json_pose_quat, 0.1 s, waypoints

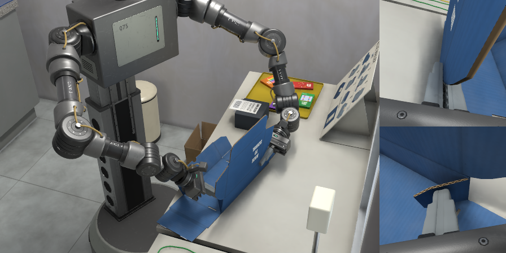R 612 -93 66, 40 62 -68, 80 -59 -6, 0. L 606 131 71, 16 -94 -31, -98 -20 9, 3. Base. Camera 1507 -934 1252, -62 51 -59, 66 75 -4
{"right": {"position": [0.612, -0.093, 0.066], "rotation": [0.206, -0.824, -0.403, -0.342], "gripper": 0.000}, "left": {"position": [0.606, 0.131, 0.071], "rotation": [0.402, 0.642, -0.490, 0.430], "gripper": 0.003}, "base": [0.000, 0.000, 0.000]}

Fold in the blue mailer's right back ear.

{"right": {"position": [0.599, -0.139, 0.066], "rotation": [0.205, -0.822, -0.406, -0.342]}, "left": {"position": [0.606, 0.130, 0.071], "rotation": [0.400, 0.639, -0.495, 0.431], "gripper": 0.000}}
